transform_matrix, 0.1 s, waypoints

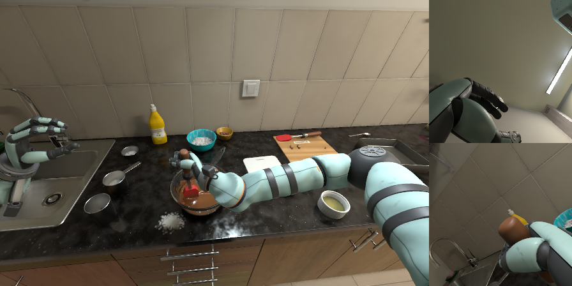R 469 90 239, 9 99 -7, 100 -9 3, 0, tips 10 55 90, 18 37 62, 4 32 57. L 408 255 374, 21 -98 5, 14 -2 -99, 30, tips 13 -18 104, 18 -61 106, 3 -60 105. Base. Head -6 33. Camera 109 -6 564, 80 -8 -59, -10 -100 1
right matrix: -0.024 0.996 0.089 0.469 0.068 -0.088 0.994 0.090 0.997 0.030 -0.065 0.239; gripper: 0.000; thumb: 0.010 0.055 0.090; index: 0.018 0.037 0.062; middle: 0.004 0.032 0.057
left matrix: -0.966 0.145 0.214 0.408 -0.219 -0.017 -0.976 0.255 -0.138 -0.989 0.048 0.374; gripper: 0.030; thumb: 0.013 -0.018 0.104; index: 0.018 -0.061 0.106; middle: 0.003 -0.060 0.105
base: 0.000 0.000 0.000
head: -0.098 0.580

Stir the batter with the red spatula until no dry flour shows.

right matrix: -0.044 0.995 0.085 0.431 0.079 -0.081 0.994 0.057 0.996 0.050 -0.075 0.239; thumb: 0.014 0.078 0.070; index: 0.017 0.033 0.055; middle: 0.004 0.034 0.054
left matrix: -0.965 0.152 0.214 0.407 -0.219 -0.014 -0.976 0.255 -0.145 -0.988 0.046 0.374; gripper: 0.031; thumb: 0.013 -0.017 0.105; index: 0.017 -0.061 0.106; middle: 0.003 -0.061 0.105
head: -0.081 0.577
